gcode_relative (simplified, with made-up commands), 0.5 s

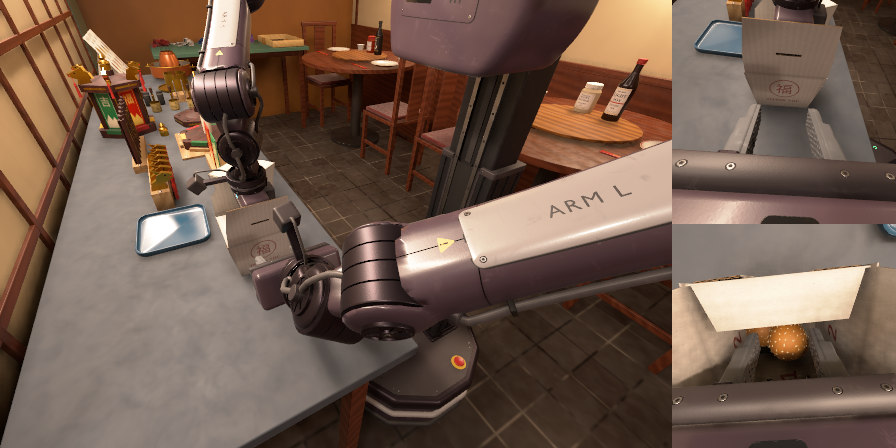R 448 -78 823, 0 -4 -100, 0 -100 4, 50. L 453 84 896, 0 -88 -47, -100 0 0, 46. Base. Camera 544 431 1237, -39 -69 -61, -88 48 2

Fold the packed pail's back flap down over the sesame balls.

T1 G91 G1 X0.7 Y2.8 Z55.6 A-0.7 B-0.1 C0.0 S50.2
T2 G91 G1 X-0.8 Y-14.0 Z0.1
